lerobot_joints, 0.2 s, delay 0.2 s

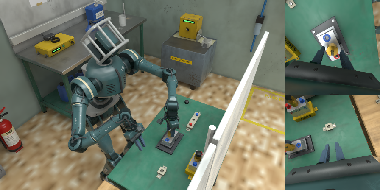R joints 54 45 -41 117 51 -101 -132, 504 -221 996, 50 1 -87, 2 -100 0, 18. L joints 88 6 -88 63 -93 91 -67, 542 5 941, 0 0 -100, -84 55 0, 49. Torso joints 381. Base. Camera 1034 -831 2007, -50 59 -63, 78 63 -3
{"right_j1.pos": 54.0, "right_j2.pos": 44.7, "right_j3.pos": -41.3, "right_j4.pos": 117.4, "right_j5.pos": 50.6, "right_j6.pos": -100.7, "right_j7.pos": -131.9, "right_grip.pos": 17, "left_j1.pos": 87.8, "left_j2.pos": 6.4, "left_j3.pos": -87.6, "left_j4.pos": 62.9, "left_j5.pos": -92.8, "left_j6.pos": 90.9, "left_j7.pos": -66.6, "left_grip.pos": 44, "t1.pos": 381.3, "forward.pos": 0.0, "left.pos": 0.0, "turn_left.pos": 0.0}

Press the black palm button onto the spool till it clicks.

{"right_j1.pos": 54.1, "right_j2.pos": 44.7, "right_j3.pos": -41.3, "right_j4.pos": 117.4, "right_j5.pos": 50.7, "right_j6.pos": -100.8, "right_j7.pos": -131.9, "right_grip.pos": 17, "left_j1.pos": 88.7, "left_j2.pos": 6.4, "left_j3.pos": -85.0, "left_j4.pos": 62.9, "left_j5.pos": -93.3, "left_j6.pos": 93.6, "left_j7.pos": -17.1, "left_grip.pos": 44, "t1.pos": 380.7, "forward.pos": -0.2, "left.pos": 0.1, "turn_left.pos": 0.0}
